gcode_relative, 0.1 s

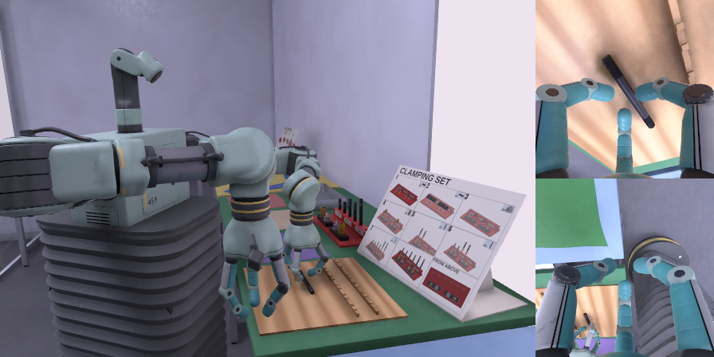R 481 -302 160, 1 0 -100, -100 8 -1, 25, tips 0 -21 147, 18 11 147, -18 10 147. L 450 95 20, 0 0 -100, 86 51 0, 28, tips 0 22 132, 19 -11 133, -19 -11 133. Base. Camera 707 -835 486, -34 92 -20, 94 34 -3

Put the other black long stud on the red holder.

T1 G91 G1 X0.0 Y0.0 Z0.0 A0.0 B0.0 C0.0 S25.9
T2 G91 G1 X-0.1 Y-0.1 Z-2.6 A0.0 B0.0 C0.0 S28.2
